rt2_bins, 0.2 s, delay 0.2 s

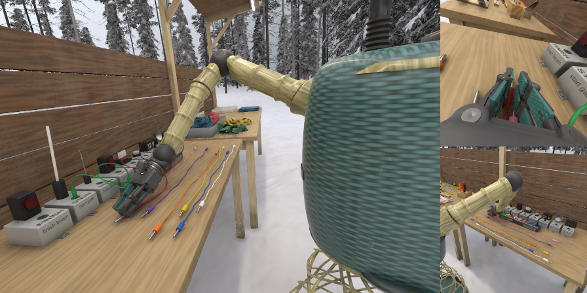R 731 96 33, 22 86 -47, 97 -25 -1, 13. Base. Camera 251 591 368, 28 -92 -26, -96 -26 -9

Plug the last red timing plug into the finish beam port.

0 128 139 128 128 128 128 254 128 128 128
